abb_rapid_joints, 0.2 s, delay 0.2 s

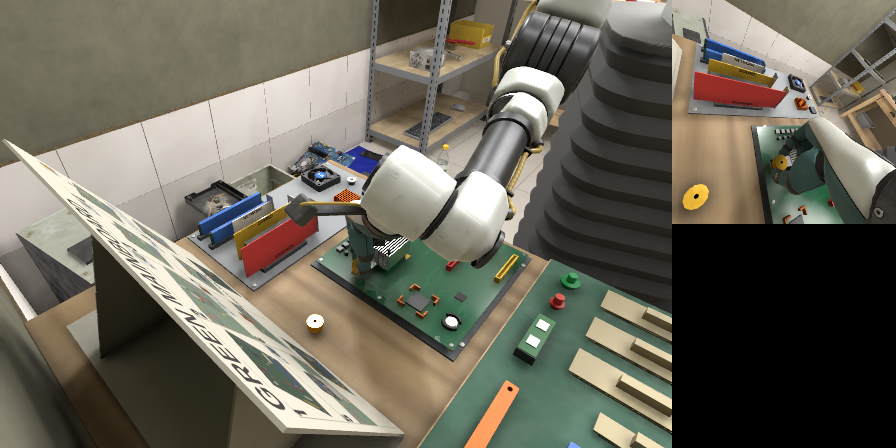R joints 39 12 39 -15 -108 138, 442 -424 29, 0 0 -100, -86 -51 0, 9, tips 15 30 125, 16 62 125, 7 45 62, -10 43 56, -22 42 51. Torso joints 440. Base. Camera 848 -298 441, -72 -29 -62, -38 92 1
MoveAbsJ [39.2,11.6,39.3,-15.0,-107.6,138.4], vmax, fine, tool0;
g_MoveTo 8.8;
Set_thumb [14.6,29.7,124.9];
Set_index [16.4,62.3,125.1];
Set_middle [6.7,44.7,62.3];
Set_ring [-9.8,42.9,56.1];
Set_little [-21.8,42.0,51.0];
Set_torso [439.5];
Set_base [0.0,0.0,0.0];

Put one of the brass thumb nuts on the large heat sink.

MoveAbsJ [39.3,11.7,39.3,-14.8,-107.4,138.1], vmax, fine, tool0;
g_MoveTo 18.1;
Set_thumb [13.9,23.2,124.0];
Set_index [15.9,69.3,125.0];
Set_middle [6.7,44.2,68.9];
Set_ring [-9.8,41.4,60.2];
Set_little [-21.3,40.5,54.1];
